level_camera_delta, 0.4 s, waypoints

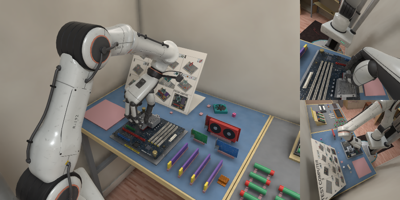R -55 593 733, 0 100 0, -86 0 -51, 13, tips 21 49 177, 35 82 178, 9 84 178, -14 61 79, -31 59 72. Base. Camera 667, -2 56 83, 100 4 0

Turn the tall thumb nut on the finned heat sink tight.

R500499502501413500507t499496500i500503500m500503499r500500500l501500500 B500500500
